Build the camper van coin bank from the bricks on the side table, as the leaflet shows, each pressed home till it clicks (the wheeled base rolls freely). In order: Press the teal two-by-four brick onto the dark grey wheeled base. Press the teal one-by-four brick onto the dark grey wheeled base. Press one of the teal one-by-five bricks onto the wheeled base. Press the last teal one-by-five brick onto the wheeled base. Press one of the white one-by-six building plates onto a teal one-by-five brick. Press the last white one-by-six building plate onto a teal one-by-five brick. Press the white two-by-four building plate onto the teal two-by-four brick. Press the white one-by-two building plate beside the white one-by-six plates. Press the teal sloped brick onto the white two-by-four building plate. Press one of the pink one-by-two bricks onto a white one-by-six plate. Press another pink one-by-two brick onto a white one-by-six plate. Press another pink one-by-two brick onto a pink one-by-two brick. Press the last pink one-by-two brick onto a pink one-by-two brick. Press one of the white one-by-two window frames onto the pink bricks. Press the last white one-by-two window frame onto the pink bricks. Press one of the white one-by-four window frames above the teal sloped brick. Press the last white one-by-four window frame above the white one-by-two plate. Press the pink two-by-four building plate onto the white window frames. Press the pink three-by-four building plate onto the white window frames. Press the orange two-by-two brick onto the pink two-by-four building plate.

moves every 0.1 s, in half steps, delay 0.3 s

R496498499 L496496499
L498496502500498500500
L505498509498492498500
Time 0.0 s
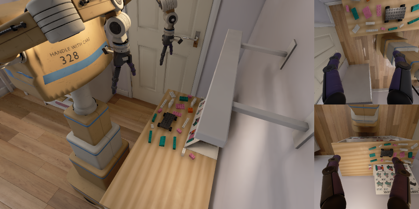C544 R475612396500600500545500589126t500426646i500574647e448535351 L525632488500600500455500411126t500575646i500426647e494530522

L513498522497480495500
L523500540495468495500
L531504555491456495500e478522539
L531512569489444494500e474530545
L529524581487434494500e468546554
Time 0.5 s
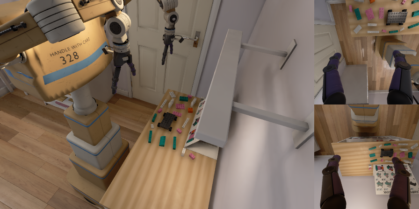C544 R475612396500600500545500589126t500426646i500574647e448535351 L527632491502600498465499406126t500575646i500426647e493531524

L520540586484428498500e468562556
L510562586482424501500e471578552
L497584576483422508500e478592543
L486606559482424514500e485606532
L475626533483428520500e498618514
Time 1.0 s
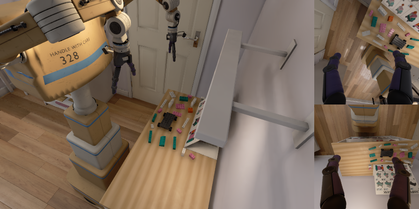C544 R475612396500600500545500589126t500426646i500574647e448535351 L535640510508599487520486403126t500575646i500426647e485542537

L467638502485436522500e504628499
L465638475490444525500e517620478
L471632448494454525500e539610455
L484618429501466524500e550598434
L494596426507476521500e555582421
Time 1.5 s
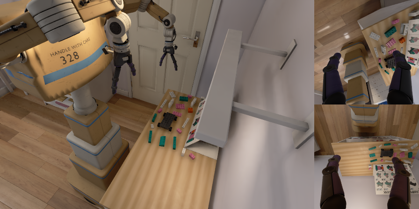C544 R475612396500600500545500589126t500426646i500574647e448535351 L531671520503597475576482438126t500575646i500426647e482570544

L509576422512482516500e559562411
L528550431517490508500e557538407
L542530441520494501500e558524405
L553508453521496495500e550508414
L560494462521498491500e544498417
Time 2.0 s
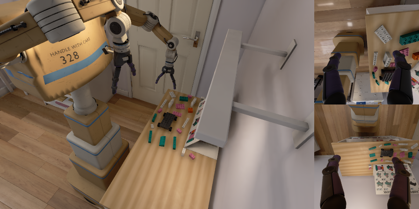C544 R475612396500600500545500589126t500426646i500574647e448535351 L530699502490597478592500460126t500575646i500426647e494593527

L563482470520500489500e537494424
L556476477516500488500e529494439
L543476484514500490500e521492452
L528482490509500493500e515494464
L511488495505500497500e507498479
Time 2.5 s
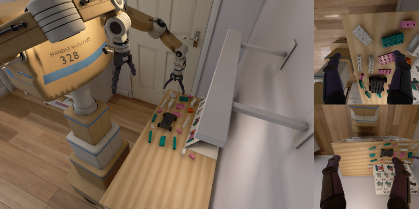C544 R475612396500600500545500589126t500426646i500574647e448535351 L546700492496600494593502462126t500575646i500426647e506595506

L500494498e500502486
hold
hold
hold
hold
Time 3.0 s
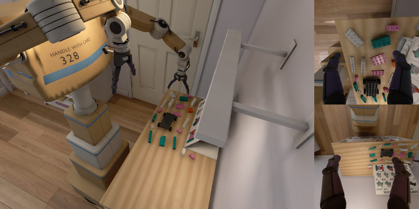C544 R475612396500600500545500589126t500426646i500574647e448535351 L552697490500600500593500462126t500575646i500426647e509593499

L494494499
L492492499
L490490497
hold
L494494499500500498500
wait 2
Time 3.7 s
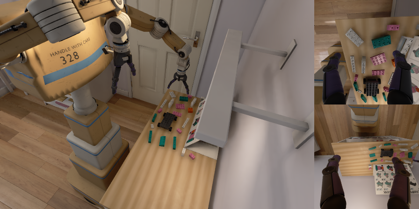C544 R475612396500600500545500589126t500426646i500574647e448535351 L551697490499600500593501462126t500575646i500426647e509592500

hold
R496500497
R496506497e500510502 L496494499e502504498
R494512499e500516502 Le504506503
R494516499e499520504 Le503508506
R496518499e499522504 Le503510508
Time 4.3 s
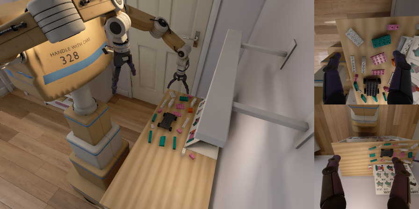C544 R475612396500600500545500589126t500426646i500574647e448535351 L551697490500600500593500462126t500575646i500426647e509592501

R496524497e501528504 L494494499e503512510
R496528497e502532502 Le503512510
R496534499e502536502 Le503516510
R496536499e501538504 Le503518510
R496538499e501540504 Le503518508
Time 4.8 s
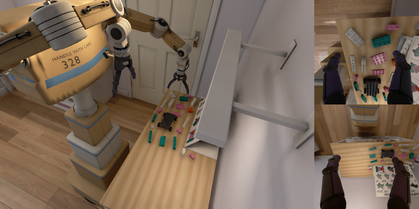C544 R475617396500600500545500589126t500426646i500574647e448540351 L551696490500600500593500462126t500575646i500426647e509594505

R496540499e502542502 Le503516508
R494542499e502544502 Le503518506
R494540497e502542502 Le503520506
R496540497e502542502 Le501522506
R496538497e501540504 L496496499e501522504
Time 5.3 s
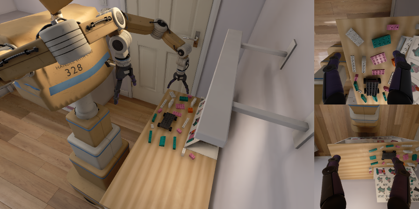C544 R475628396500600500545500589126t500426646i500574647e448550351 L551696490501600500593500462126t500575646i500426647e509597510

R496536499e501538504 Le504522503
R496536499e501538504 Le502522502
R496532499e501536504 Le502520502
R496530499e500536502 Le502520500
R496532499e500538502 Le502522500
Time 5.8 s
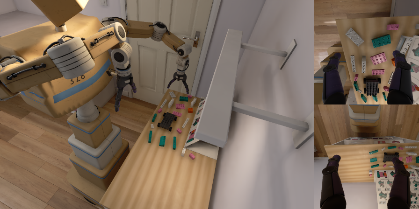C544 R475639396499600500545501589126t500426646i500574647e448561350 L551696490500600500593500462126t500575646i500426647e509602514

R496530497e499536504 Le502524500
R496528497e497536504 Le502526500
R496524499e499530504 L496498499e502522498
R496518499e499522504 Le503516496
R496514499e501516504
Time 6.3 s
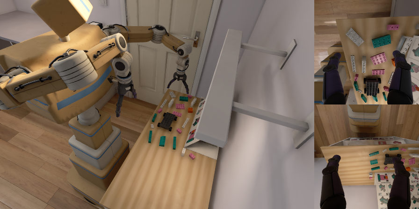C544 R474648396500600500545500589126t500426646i500574647e449571350 L551696490500600500593500462126t500575646i500426647e508608516

R496510497e502514502
R496506499
hold
hold
hold
